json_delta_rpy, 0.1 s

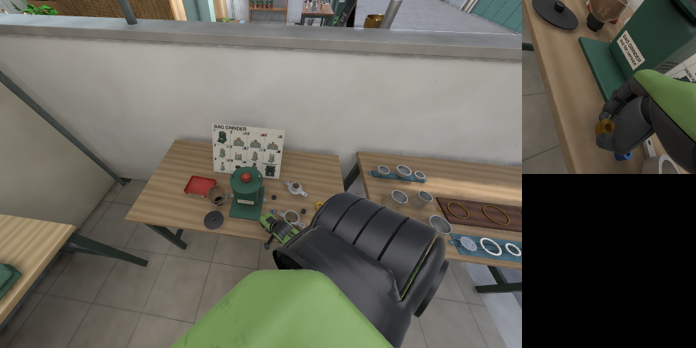R 322 -266 36, 0 -6 -100, 99 -12 0, 18, tips 15 26 124, 24 58 125, 7 59 126, -10 43 56. Base. Head -40 53. Camera 106 -48 893, 46 -38 -80, -64 -77 0

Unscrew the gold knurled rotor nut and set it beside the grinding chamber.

{"arm": {"position": {"x": -0.3, "y": 0.1, "z": -6.8}, "grip": 0.03}}
